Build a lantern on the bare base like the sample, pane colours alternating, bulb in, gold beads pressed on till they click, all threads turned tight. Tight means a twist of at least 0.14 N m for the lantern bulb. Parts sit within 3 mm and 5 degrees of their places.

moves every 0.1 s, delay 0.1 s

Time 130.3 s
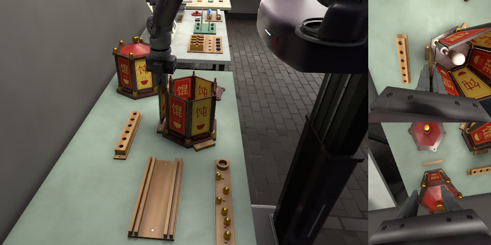C535 R471586547500600500493500400055e516483518 L481621460500600500599500484008e514508435

L503500500
hold
hold
L503498499
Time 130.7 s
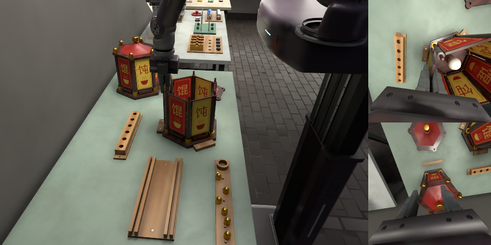C535 R471586546500600500493500400055e516483518 L483622462500600500600500491008e515508436

L505498499499500500500
L507499498
L508501498
L506503498
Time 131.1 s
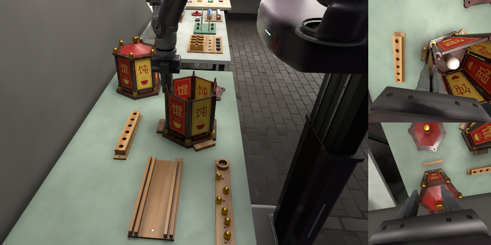C535 R471586547500600500493500400055e516483518 L485622461500600499600500491008e516507436

L503506498
L501510499
L501512499
L501510499500502500500
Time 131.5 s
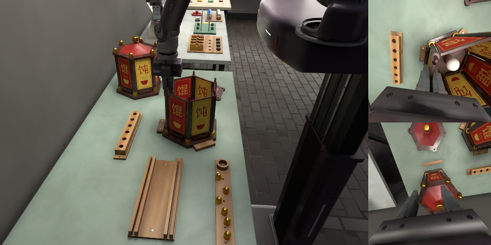C535 R471586546500600500493500400055e516483518 L486625461500600499600500491008e516509436

L501506499500503500500
hold
hold
hold
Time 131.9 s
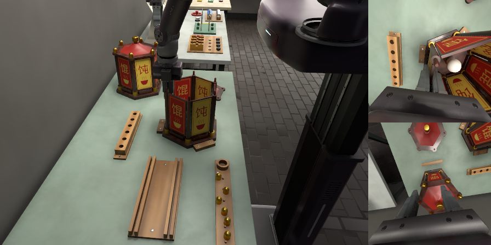C535 R471586546500600500493500400055e516483518 L486628461500600499599499489008e516512437

R508503497500503500500 L501500499500501500523
R516509496500506500500 L501499499
R527515494500510500500 L501490499501501501500
R537520492500514500500 L501478499
